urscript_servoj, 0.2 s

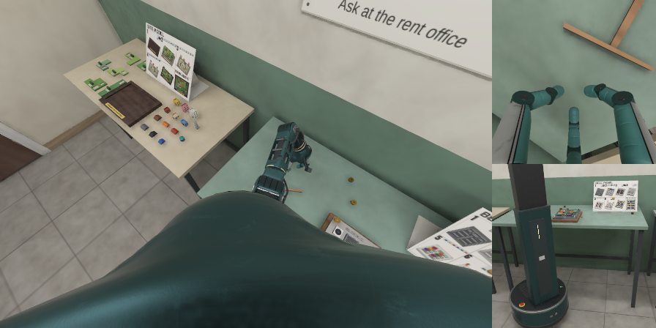R joints 27 31 62 -40 -88 -97, 468 -282 937, -1 0 -100, 36 93 0, 38, tips 0 -27 152, 24 14 152, -24 14 153. Torso joints 831. Base. Head -7 62. Camera 94 -8 1707, 47 -5 -88, -12 -99 0
servoj([0.4785, 0.5368, 1.0809, -0.6983, -1.5407, -1.6857])
rq_move(189)
set_thumb([0.000, -0.027, 0.152])
set_index([0.024, 0.014, 0.152])
set_middle([-0.024, 0.014, 0.153])
set_torso([0.831])
set_base([0.000, 0.000, 0.0000])
set_head([-0.1171, 1.0827])

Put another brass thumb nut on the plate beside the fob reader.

servoj([0.4854, 0.5232, 1.1111, -0.6940, -1.5481, -1.6973])
set_index([0.023, 0.013, 0.152])
set_base([-0.010, 0.000, -0.0292])
